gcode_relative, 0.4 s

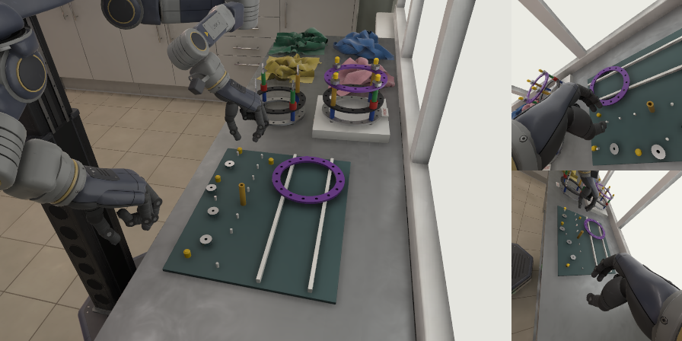R 368 -375 218, 0 0 -100, 57 82 0, 33, tips 14 23 125, 24 71 125, 6 71 126, -10 40 66, -21 39 59. L 441 27 138, 0 -1 -100, -98 -22 0, 27, tips 15 -26 124, 23 -68 125, 6 -68 126, -10 -40 66, -21 -39 59. Base. Camera 675 -721 641, -22 76 -62, 97 24 -4

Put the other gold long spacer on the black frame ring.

T1 G91 G1 X0.0 Y0.0 Z0.0 A0.0 B0.0 C0.0 S32.4
T2 G91 G1 X11.0 Y-80.4 Z-15.9 A0.6 B0.0 C-1.9 S26.5
